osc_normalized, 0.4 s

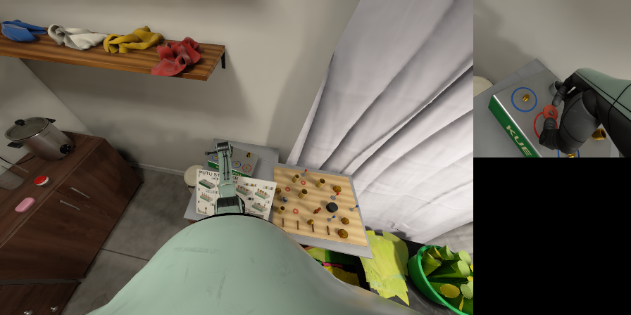R 765 51 891, 0 0 -100, 99 -12 0, 15, tips 23 32 129, 24 79 131, 8 54 78, -13 51 69. Base. Camera 104 30 1767, 60 -6 -80, -7 -100 2

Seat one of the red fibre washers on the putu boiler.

[0.123, 0.292, -0.111, 0.007, -0.005, 0.026, 1.00, 0.000, 0.000, 0.000, 0.000, 0.000, 0.000, 0.000, 0.000, 0.000, 0.000, 0.000, 0.000, 0.000, 0.000, 0.000]
